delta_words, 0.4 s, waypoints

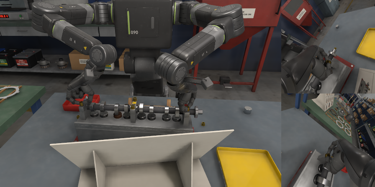R -234 419 646, 0 100 0, -99 0 12, 1, tips 18 34 106, 20 58 107, 7 44 70, -9 40 62, -21 39 56. L 154 419 597, 0 100 0, -60 0 -80, 2, tips 18 -34 106, 19 -58 108, 6 -43 71, -10 -40 63, -21 -40 57. Base. Camera 582, -1 50 86, 100 2 0

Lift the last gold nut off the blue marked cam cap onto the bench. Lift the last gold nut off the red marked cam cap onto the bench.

R left 1 near 2 ccw 29 close 1t501508496i501490495m500500496r499500496l500500497 L left 1 near 1 ccw 29 close 2t501490496i502511494m500500495r500500496l500500497 B500500500
